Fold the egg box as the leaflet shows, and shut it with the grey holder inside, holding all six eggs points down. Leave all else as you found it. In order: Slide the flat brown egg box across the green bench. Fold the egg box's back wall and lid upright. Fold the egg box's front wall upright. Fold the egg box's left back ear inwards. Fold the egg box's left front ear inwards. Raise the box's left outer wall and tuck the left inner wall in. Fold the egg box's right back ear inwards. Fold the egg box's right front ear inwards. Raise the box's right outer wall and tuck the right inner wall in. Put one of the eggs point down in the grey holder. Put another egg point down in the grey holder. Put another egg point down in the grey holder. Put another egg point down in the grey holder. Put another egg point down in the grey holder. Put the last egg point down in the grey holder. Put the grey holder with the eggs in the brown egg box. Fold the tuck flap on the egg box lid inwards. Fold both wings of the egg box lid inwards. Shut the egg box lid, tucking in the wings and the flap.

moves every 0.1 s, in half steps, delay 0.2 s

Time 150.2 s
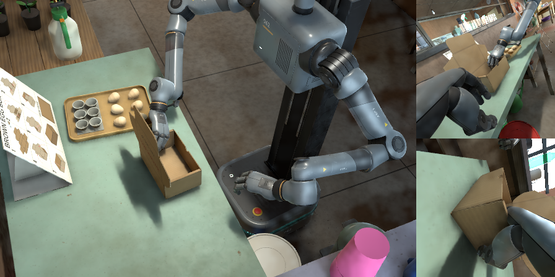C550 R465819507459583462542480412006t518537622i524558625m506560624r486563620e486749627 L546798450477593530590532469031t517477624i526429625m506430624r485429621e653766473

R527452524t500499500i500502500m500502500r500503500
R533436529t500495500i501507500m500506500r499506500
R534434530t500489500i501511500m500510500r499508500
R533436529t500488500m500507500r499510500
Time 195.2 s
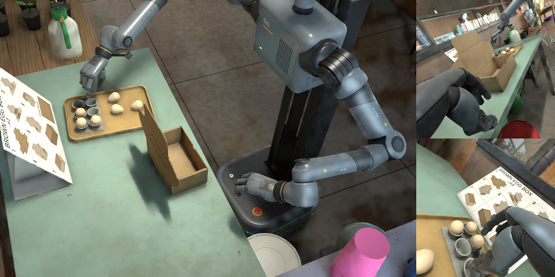C550 R406800558482595475452470417029t517515624i526577625m506544575r487540567e487726643 L546798450477593529590532469031t517477624i526429625m506430624r485429621e653766474

R521498513509474524500
R521498513509472524500
R521498516509472524500
R521500516511474523500
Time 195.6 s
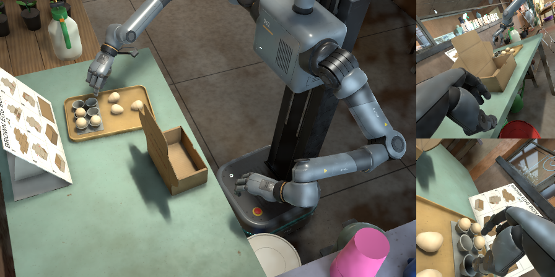C550 R409799561469592476475468408029t517515624i526577625m506544575r487540567e491727648 L546798450477593529590532469031t517477624i526429625m506430624r485429621e653766474

R521500516511474523500
R521502516509474524500
R524506518509474524500
R528518522509472524500
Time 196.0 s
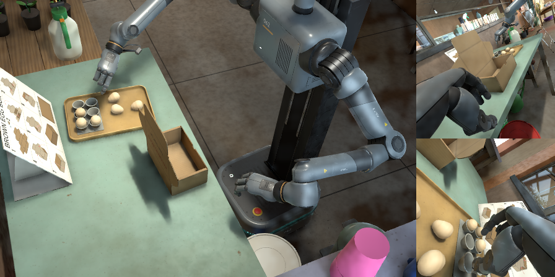C550 R414799565458587475500473404029t517515624i526577625m506544575r487540567e495730653 L546798450477593529590532469031t517477624i526429625m506430624r485429621e653766474

R531528525510472525500e520510520
R534534528510474525500
R531534528510476522500
R521522519505484512500
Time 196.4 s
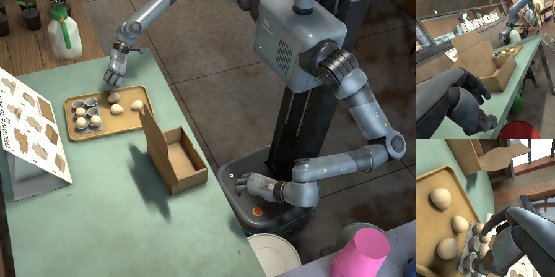C550 R419803570447580471523481405029t517515624i526577625m506544575r487540567e499732658 L546798450477593529590532469031t517477624i526429625m506430624r485429621e653766474

hold
hold
hold
R500520500
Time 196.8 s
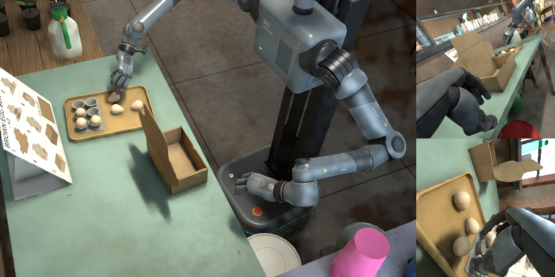C550 R423806573444576468534486407029t517515624i526577625m506544575r487540567e502734660 L546798450477593529590532469031t517477624i526429625m506430624r485429621e653766473

R499540501
R499548501
R500542500
R500528500
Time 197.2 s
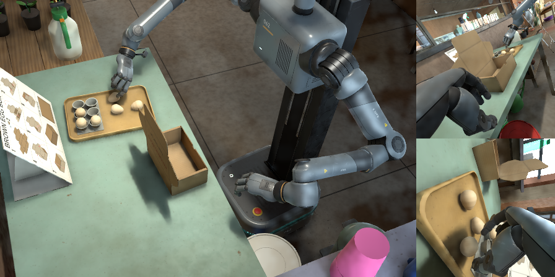C550 R423813573444577468534486407029t517515624i526577625m506544575r487540567e502739659 L546798450477593529590532469031t517477624i526429625m506430624r485429621e653766473

hold
hold
hold
hold
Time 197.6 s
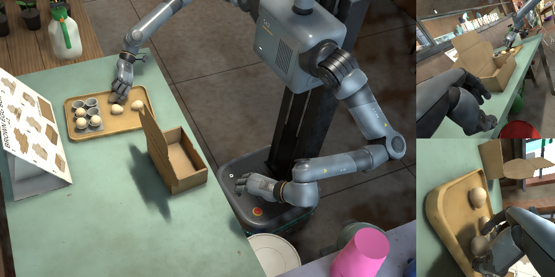C550 R423817573444577468534486407028t517516624i526577625m506544575r487540567e502742658 L546798450477593529590532469031t517477624i526429625m506430624r485429621e653766473

hold
R500498500
hold
hold
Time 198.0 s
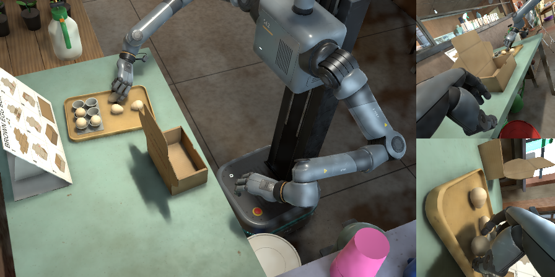C550 R423816573444577468534486407028t517516624i526577625m506544575r487540567e502742658 L546798450477593529590532469031t517477624i526429625m506430624r485429621e653766473

Rt499499499
hold
Rt500503500i500497500
Rt500509500i499492500
Rt500512500i499488500
Rt500502500i500498500
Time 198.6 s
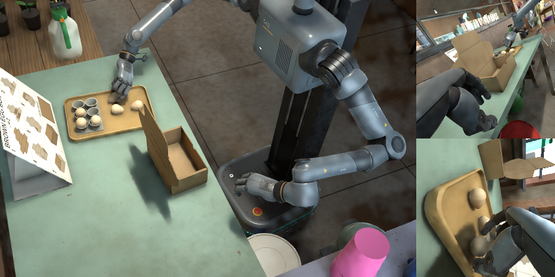C550 R423816573444577468534486407028t516516623i526576625m506544575r487540567e502742658 L546798450477593529590532469031t517477624i526429625m506430624r485429621e653766473

Rt501505499i500495499m500500498r500500498
Rt501508498i499492497m500500497r500500497
Rt501510498i499491497
Ri499490498m500500497r500500497
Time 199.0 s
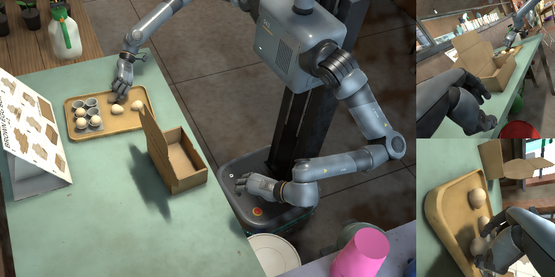C550 R423816573444577468534486407018t517523623i526570625m506544574r487540566e502742658 L546798450477593529590532469031t517477624i526429625m506430624r485429621e653766473

Rt501508499i499492499m500500497r500500497
Rt502504500i500496500m500500497
R500494500t502503500m500500497r500500497
R500470500500506494500m500500497r500501498
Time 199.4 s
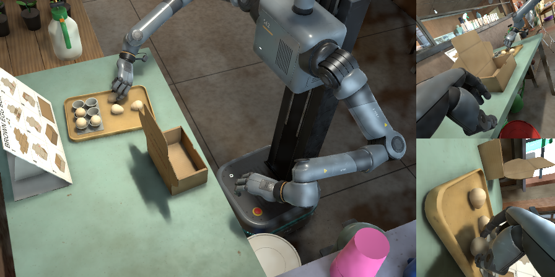C550 R423816573444577468534486407017t516523623i526569625m506544571r487540562e502742658 L546798450477593529590532469031t517477624i526429625m506430624r485429621e653766473

R496444499498512487500t501504499i500496499e495450509
R491442498496518480500t500505499m500500499e487446502
R490456496494520476500t500504499
R487468494494522473500
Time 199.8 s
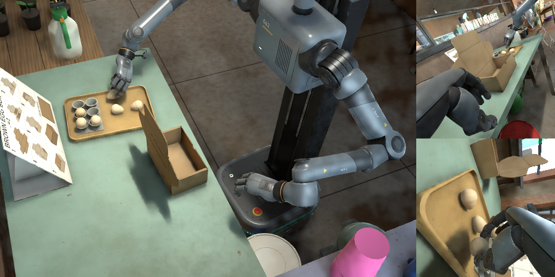C550 R422810573446579470529484406018t517523624i526569625m506544567r487541560e502736659 L546798450477593529590532469031t517477624i526429625m506430624r485429621e653766473

R484472494494524473500
R486474495494524473500
R486472495494524473500
R486472495494524473500
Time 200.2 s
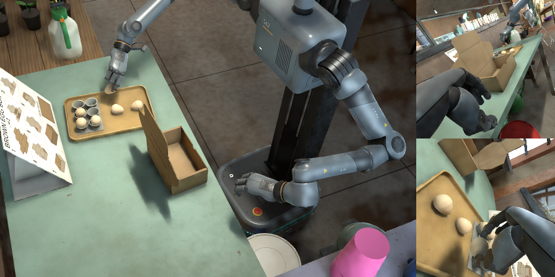C550 R420802572459588476506476403018t517523623i526569625m506544567r487541560e498728658 L546798450477593529590532469031t517477624i526429625m506430624r485429621e653766473

R485474492493526472500
R484476494493526472500
R483478495494524473500
R483486495494524473500
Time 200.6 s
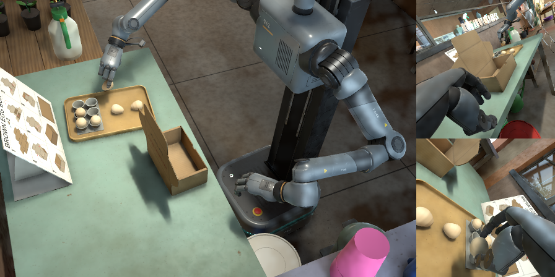C550 R417797571472593478486473405018t517523623i526569625m506544567r487541560e497725656 L546798450477593529590532469031t517477624i526429625m506430624r485429621e653766473

R480492493494524473500
R477498493494524473500e482496478
R475500492494524473500
R475502492493524472500
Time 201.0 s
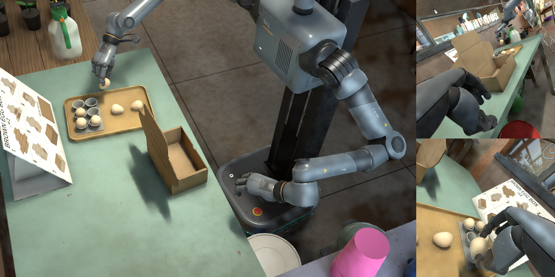C550 R414794569488597478463475410018t517523623i526569625m506544567r487541560e494724653 L546798450477593529590532469031t517477624i526429625m506430624r485429621e653766473

R477502490493524472500
R477502493494524473500
R476502494494526473500
R475502492494526473500
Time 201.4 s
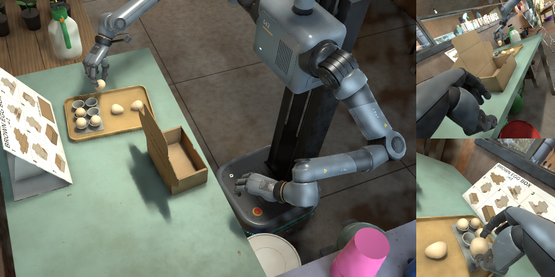C550 R409795567504596474443481420018t516523623i526569625m506544567r487541560e490725647 L546798450477593529590532469031t517477624i526429625m506430624r485429621e653766473

R475504492494524473500
R475504492494524473500
R476504494494524473500
R476502494494524473500
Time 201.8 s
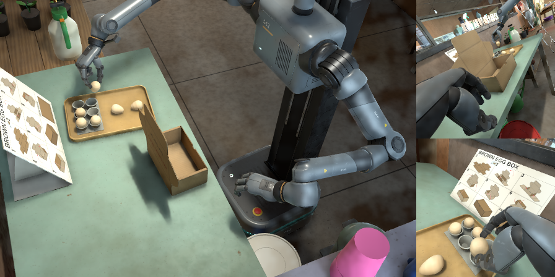C550 R404795565518593468426491433018t516523623i526569625m506544567r487541560e486727641 L546798450477593529590532469031t517477624i526429625m506430624r485429621e653766473

R478504494496522475500
R488502495498514485500
hold
hold
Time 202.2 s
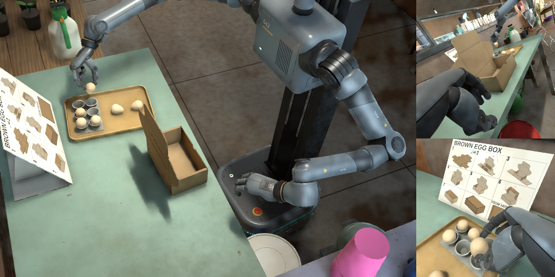C550 R400796564530587460415505447018t516523623i526569625m506544567r487541560e483729634 L546798450477593529590532469031t517477624i526429625m506430624r485429621e653766473

hold
R499528501
R497558500
R500566500e496530475
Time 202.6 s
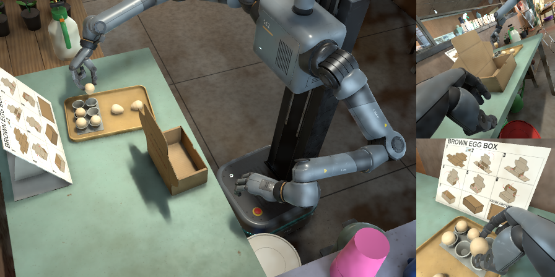C550 R399796563531586459414507449018t516523623i526569625m506544567r487541560e483729633 L546798450477593529590532469031t517477624i526429625m506430624r485429621e653766473

R500554500
R500540500
R501530501
R500512500
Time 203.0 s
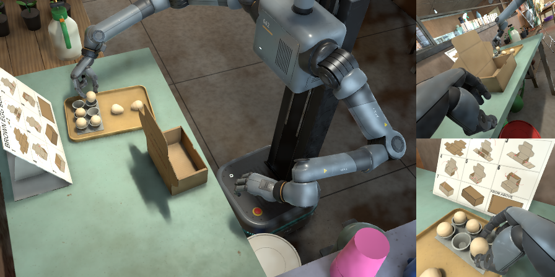C550 R399808563532586459414507449018t516523623i526569625m506544567r487541560e482735628 L546798449477593529590532469031t517477624i526429625m506430624r485429621e653766474

R500504500
hold
hold
Rt501503500i500497500
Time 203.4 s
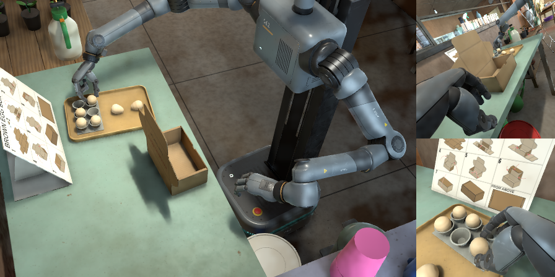C550 R399812563531586459414507449017t516523623i526569625m506544567r487541560e482738626 L546798449477593529590532469031t517477624i526429625m506430624r485429621e653766474

Rt500501500i500499500
Rt500499500i500501500
Rt500498500
Rt500498500i500502500
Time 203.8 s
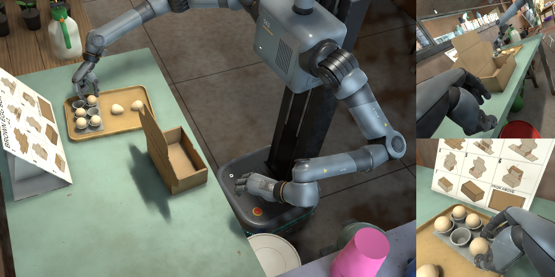C550 R399812563531586459414507449018t516523623i526570625m506544567r487541560e482738626 L546798450477593529590532469031t517477624i526429625m506430624r485429621e653766474

Rt500497500i500503500
Rt500495500i500506500m500500501r500500501
Rm500500504r500499504
Rm500500506r500499505
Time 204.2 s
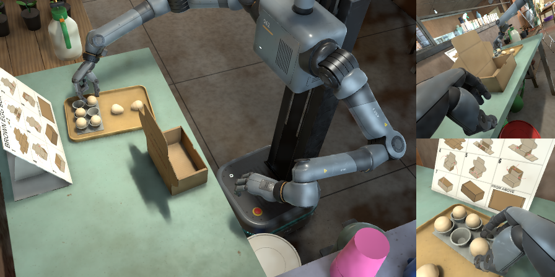C550 R399812563531586459414507449021t516521623i526572625m506544567r487541560e482738626 L546798450477593529590532469031t517477624i526429625m506430624r485429621e653766474

Rm500500506r500499505
hold
Rm500500502r500500502
R500496500t501499500m500500501
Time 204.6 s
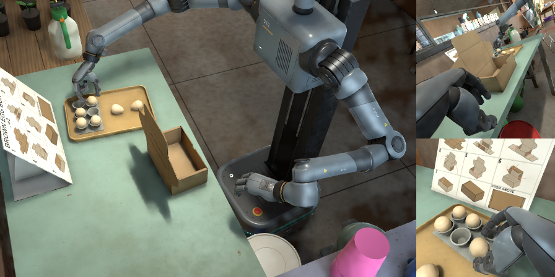C550 R399812563531586459414507449027t516517623i526577625m506544572r487540564e482738626 L546798450477593529590532469031t517477624i526429625m506430624r485429621e653766474

R503468500500498500500
R507442498500494500500
R515446495501486501500
R525466490503476503500
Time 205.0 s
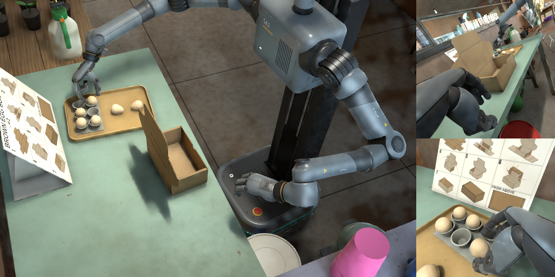C550 R399809563532586459415507448028t517516623i526577625m506544574r487540566e482736628 L546798449477593529590532469031t517477624i526429625m506430624r485429621e653766474

R533484487502470504500
R537490485502466504500
R539494486503464503500
R539494483503462503500e496496486
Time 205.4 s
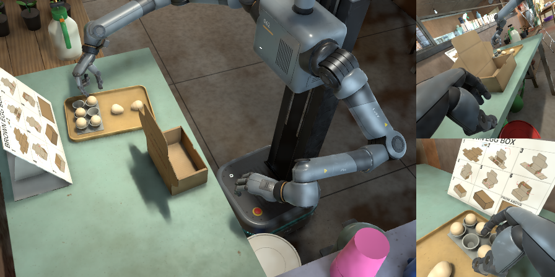C550 R404801562535587466424506436028t517516623i526577625m506544574r487540566e482733631 L546798449477593529590532469031t517477624i526429625m506430624r485429621e653766474

R539498483503464503500
R541506483503466503500
R547528483502468504500
R547546483502470504500
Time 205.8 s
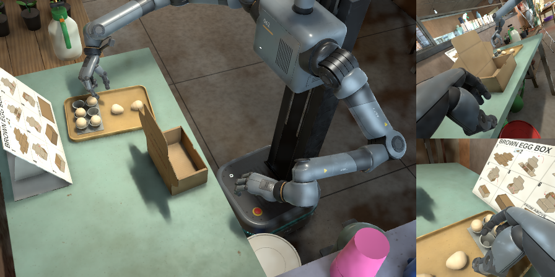C550 R413800559541589478443505418028t517516623i526577625m506544574r487540566e482732629 L546798450477593529590532469031t517477624i526429625m506430624r485429621e653766474

R531536490501482501500
R511512496
hold
hold
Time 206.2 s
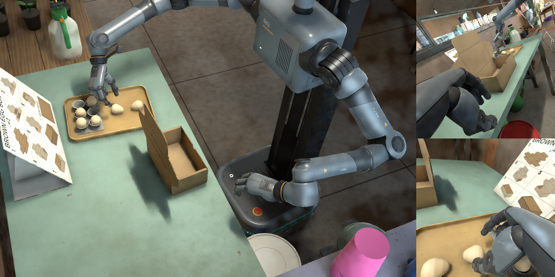C550 R422807556542590487461505408028t517516623i526577625m506544574r487540566e482736628 L546798450477593529590532469031t517477624i526429625m506430624r485429621e653766474

R500520500
R499540499
R500548500
R500542500
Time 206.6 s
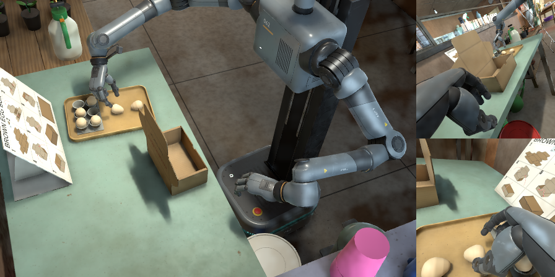C550 R422808556542590487461505408028t517516623i526577625m506544574r487540566e482737627 L546797450477593529590532469031t517477624i526429625m506430624r485429621e653766474

R500526500
hold
hold
hold
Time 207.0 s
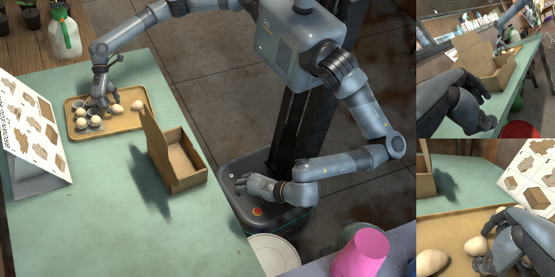C550 R422817556542590487461505408028t517516623i526577625m506544574r487540566e482741624 L546798450477593529590532469031t517477624i526429625m506430624r485429621e653766474

Rt500506500i500494500
Rt500511500i499489500
Rt500505500i500494500
Rt500505500i500495499m500500499
Rt500507499i499493498m500500497r500500497
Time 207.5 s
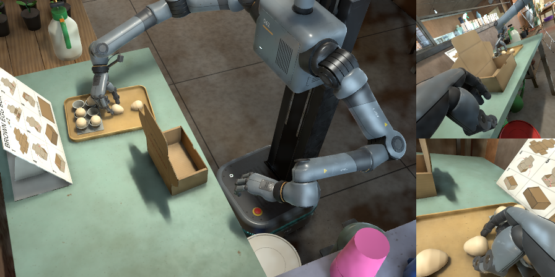C550 R422817556542590487461505408021t517520623i526572625m506544574r487540566e482741624 L546798450477593529590532469031t517477624i526429625m506430624r485429621e653766474

Rt501510498i500491497
Rm500500497r500500497
Rt501512498i499491498m500500497r500500497
Rt502511498m500500497r500500497
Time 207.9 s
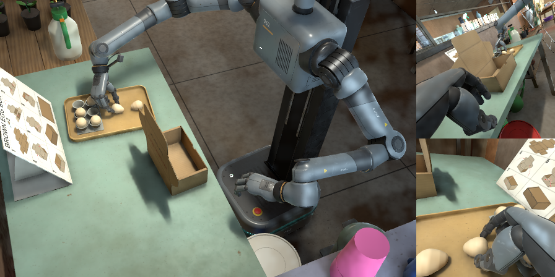C550 R422817556542590487461505408018t516522624i526569625m506544572r487540564e482741624 L546798450477593529590532469031t517477624i526429625m506430624r485429621e653766474

Rm500500497
R500484500502500504500i499490498m500500497r500500497e497482513
R499454499502502510500
R499438499504504517500t502510498m500500497r500501497
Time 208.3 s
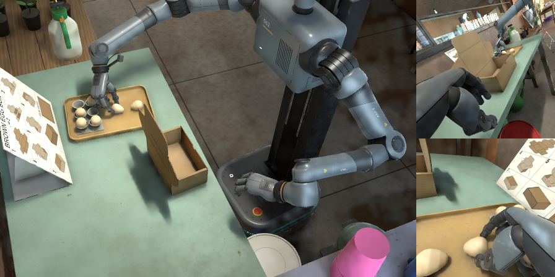C550 R422817556542590487461505408017t516523623i526569625m506544569r487540561e482741624 L546798450477593529590532469031t517477624i526429625m506430624r485429621e653766474

R499444499506506524500
R496456496506508529500
R494462495506510532500t502510498i499491498m500501498r500501499
R493466493506510535500t502508498i500492498r500502499
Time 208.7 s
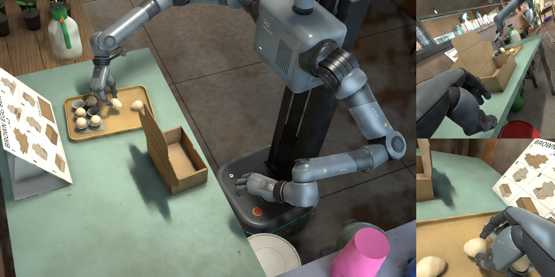C550 R421807556530595489458503409014t516525623i525567624m506544565r487541558e483733633 L546798450477593529590532469031t517477624i526429625m506430624r485429621e653766473

R491466495506508535500t502507499i500494499
R493468496506508535500i500493499
R493472493506508535500
R491480492506508535500t501508499i499492498
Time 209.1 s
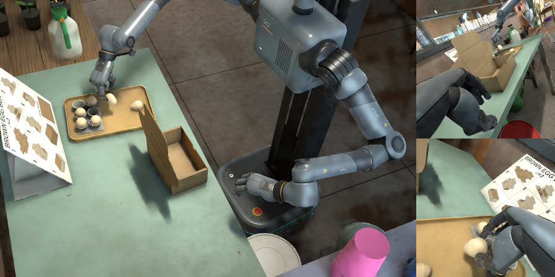C550 R418800555505600493452496412015t517525623i525567625m506545563r486543556e486724641 L546798450477593529590532469031t517477624i526429625m506430624r485429621e653766473

R487490491508508534500t501510498i499491497
R484498491508508534500i499490497
R482500490506508535500e504542501
R481502491507510538500t502510498i499491498e506544500
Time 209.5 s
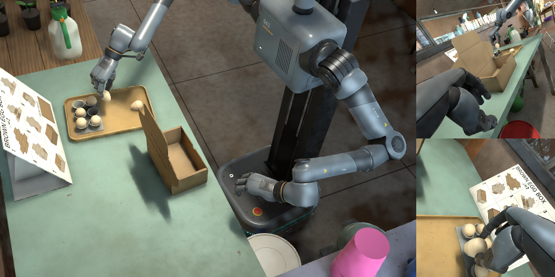C550 R416795554479598499449488415015t516525624i525567625m506545563r486543556e488724645 L546798450477593529590532469031t517477624i526429625m506430624r485429621e653766473

R482502490507510538500e505552494
R482502490506508535500
R480504493508508536500
R481504491508510536500
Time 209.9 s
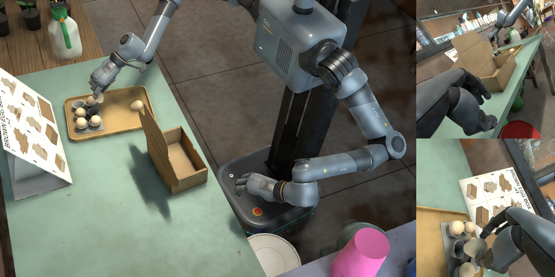C550 R411795551454589505447478418015t516525624i525567625m506545563r486543556e489733644 L546798450477593529590532469031t517477624i526429625m506430624r485429621e653766474

R480504490508510536500
R485502492505506528500
R494502498504502514500
hold
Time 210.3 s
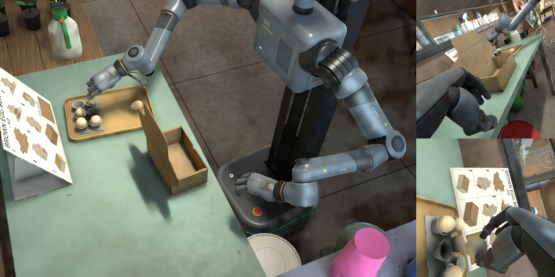C550 R406795550434574513449468420015t516525624i525567625m506545563r486543556e490744641 L546798450477593529590532469031t517477624i526429625m506430624r485429621e653766474

R500498500
hold
hold
hold
R501500499
